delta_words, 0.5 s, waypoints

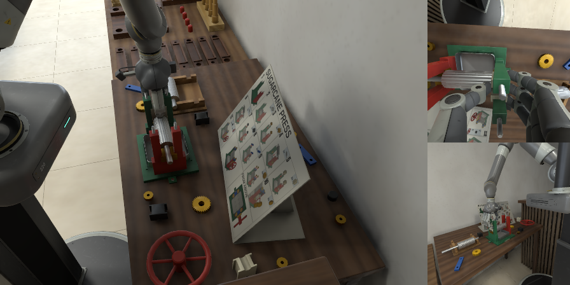R -170 704 814, -1 100 2, -25 -2 97, 28, tips 0 -26 175, 30 24 178, 0 26 178, -30 24 177. Base. Camera 845, 0 73 69, 100 0 0

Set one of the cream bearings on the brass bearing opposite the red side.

R up 9 open 14t500491500i500509500m500508500r500509500 B500500500
